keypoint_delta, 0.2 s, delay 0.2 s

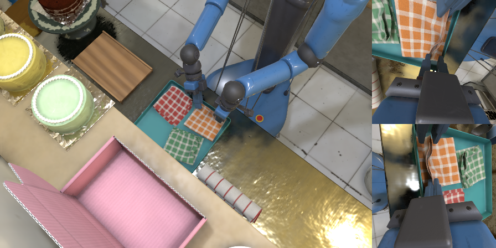R -12 1224 507, 14 77 -63, -48 -50 -72, 3. L 76 1208 447, -15 99 -4, 56 11 82, 20. Base. Camera 2078, -5 94 33, 100 5 0

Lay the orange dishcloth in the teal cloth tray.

R500500500498498496502502503 L487477486503500499516505517 B500500500
